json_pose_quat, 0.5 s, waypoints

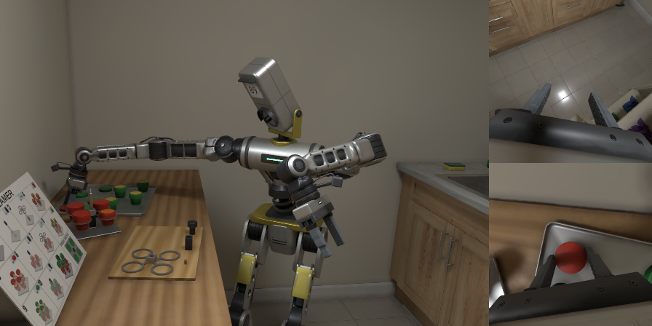R 339 -769 19, 26 -21 -94, -63 -78 0, 57. L 572 298 179, 11 58 -81, 98 -19 0, 72. Base. Camera 1516 439 607, -90 -36 -24, -38 92 4
{"right": {"position": [0.339, -0.769, 0.019], "rotation": [0.057, 0.930, -0.328, 0.159], "gripper": 0.057}, "left": {"position": [0.572, 0.298, 0.179], "rotation": [0.197, -0.734, -0.604, -0.238], "gripper": 0.072}, "base": [0.000, 0.000, 0.000]}

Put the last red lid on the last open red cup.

{"right": {"position": [0.340, -0.767, 0.048], "rotation": [0.057, 0.929, -0.328, 0.161], "gripper": 0.055}}
